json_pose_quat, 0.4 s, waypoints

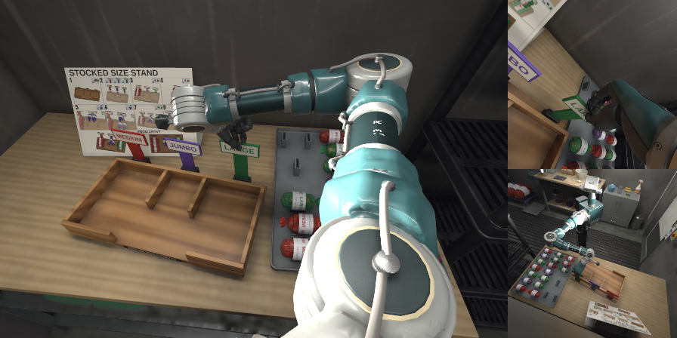R 415 -454 1025, -29 -20 -94, 40 -91 8, 1, tips 15 37 124, 24 53 126, 6 53 125, -10 43 56, -22 42 51. Base. Head -55 48. Camera 98 -70 1478, 38 -55 -75, -82 -57 0
{"arm": {"position": [0.415, -0.454, 1.025], "rotation": [0.072, 0.965, 0.194, -0.163], "gripper": 0.001, "thumb": [0.015, 0.037, 0.124], "index": [0.024, 0.053, 0.126], "middle": [0.006, 0.053, 0.125], "ring": [-0.010, 0.043, 0.056], "little": [-0.022, 0.042, 0.051]}, "base": [0.000, 0.000, 0.000], "head": [-0.960, 0.838]}

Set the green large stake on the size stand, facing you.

{"arm": {"position": [0.415, -0.453, 1.017], "gripper": 0.000, "thumb": [0.017, 0.057, 0.116], "index": [0.022, 0.044, 0.121], "middle": [0.005, 0.045, 0.121], "ring": [-0.010, 0.043, 0.055], "little": [-0.021, 0.041, 0.052]}, "head": [-0.958, 0.837]}
